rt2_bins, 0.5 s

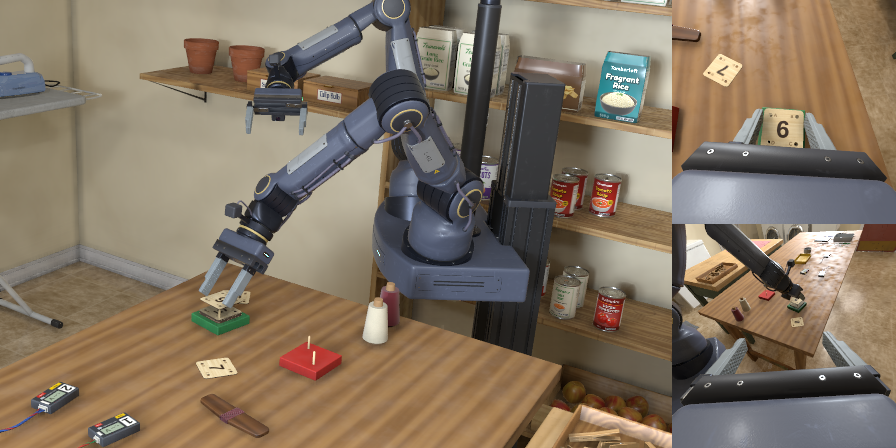R 431 -24 288, 6 89 -46, 99 -9 -5, 110. L 534 407 63, 47 44 -77, 68 -74 0, 60. Camera 468 1885 738, -10 -94 -33, -99 8 7

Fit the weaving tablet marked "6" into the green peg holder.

0 128 128 128 128 128 128 0 128 128 116 128 128 128 123
